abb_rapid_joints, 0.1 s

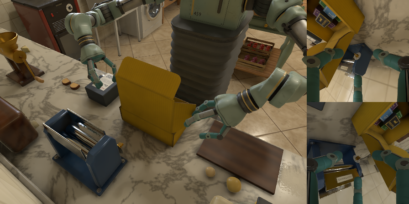R joints 60 47 -49 91 -110 82 94, 591 -194 186, 29 64 -71, -20 77 61, 65, tips 0 -41 146, 35 18 147, -35 20 146. L joints 63 51 -57 94 -105 74 99, 584 193 188, 31 -64 -71, 18 77 -61, 65, tips 0 41 147, 35 -19 146, -36 -20 146. Torso joints 456. Base. Camera 948 294 662, -57 -40 -72, -56 83 -3
T_ROB_R: MoveAbsJ [59.8,47.4,-49.1,91.4,-110.3,81.5,93.7], vmax, fine, tool0;
T_ROB_R: g_MoveTo 64.9;
T_ROB_R: Set_thumb [0.0,-41.0,146.4];
T_ROB_R: Set_index [35.2,18.4,146.5];
T_ROB_R: Set_middle [-35.1,20.3,146.4];
T_ROB_L: MoveAbsJ [63.4,50.9,-56.7,94.3,-105.1,73.8,99.2], vmax, fine, tool0;
T_ROB_L: g_MoveTo 65.2;
T_ROB_L: Set_thumb [0.0,41.1,146.6];
T_ROB_L: Set_index [35.0,-18.5,146.4];
T_ROB_L: Set_middle [-35.7,-20.4,146.3];
Set_torso [455.9];
Set_base [0.0,0.0,0.0];

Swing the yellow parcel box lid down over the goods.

T_ROB_R: MoveAbsJ [60.5,45.7,-50.6,92.0,-108.8,83.2,89.9], vmax, fine, tool0;
T_ROB_R: g_MoveTo 65.9;
T_ROB_R: Set_thumb [0.0,-40.9,146.4];
T_ROB_R: Set_index [35.4,20.6,146.8];
T_ROB_R: Set_middle [-35.6,20.0,145.9];
T_ROB_L: MoveAbsJ [63.9,48.9,-57.8,94.8,-103.5,75.5,95.0], vmax, fine, tool0;
T_ROB_L: g_MoveTo 66.2;
T_ROB_L: Set_thumb [0.0,41.1,146.5];
T_ROB_L: Set_index [35.0,-21.5,146.4];
T_ROB_L: Set_middle [-35.5,-21.1,146.5];
Set_base [0.0,-0.1,0.0];
